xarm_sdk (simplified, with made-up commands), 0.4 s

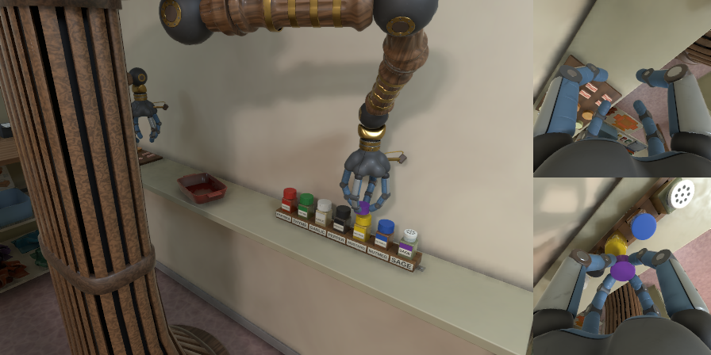R 490 -518 1022, -1 0 -100, -100 -6 1, 41, tips 0 -28 178, 29 0 179, 0 32 178, -30 0 178. L 440 593 1034, 1 0 -100, 0 -100 0, 75, tips 0 47 179, 47 0 179, 0 -47 179, -47 0 179. Base. Camera -476 -938 1531, 71 59 -39, 65 -76 1
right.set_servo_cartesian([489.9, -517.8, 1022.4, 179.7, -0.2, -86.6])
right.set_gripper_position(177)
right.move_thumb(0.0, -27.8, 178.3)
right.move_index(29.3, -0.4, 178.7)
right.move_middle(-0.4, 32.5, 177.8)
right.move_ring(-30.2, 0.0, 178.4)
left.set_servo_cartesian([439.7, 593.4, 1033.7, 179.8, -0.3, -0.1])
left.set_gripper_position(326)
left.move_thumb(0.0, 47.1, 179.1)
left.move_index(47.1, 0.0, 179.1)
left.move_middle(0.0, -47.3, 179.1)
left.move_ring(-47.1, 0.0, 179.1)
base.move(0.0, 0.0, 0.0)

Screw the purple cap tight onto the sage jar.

right.set_servo_cartesian([489.4, -520.1, 1021.4, 179.7, -0.1, -86.6])
right.set_gripper_position(113)
right.move_thumb(0.0, -14.8, 171.9)
right.move_index(8.4, -0.2, 168.6)
right.move_middle(0.6, 14.5, 169.8)
right.move_ring(-9.9, -0.7, 168.5)
left.set_servo_cartesian([439.3, 591.2, 1035.1, 179.9, -0.3, -0.1])
left.move_thumb(0.0, 47.2, 179.1)
left.move_index(47.2, 0.0, 179.0)
left.move_middle(0.0, -47.4, 179.1)
left.move_ring(-47.2, 0.0, 179.0)
base.move(0.0, -99.1, 0.1)
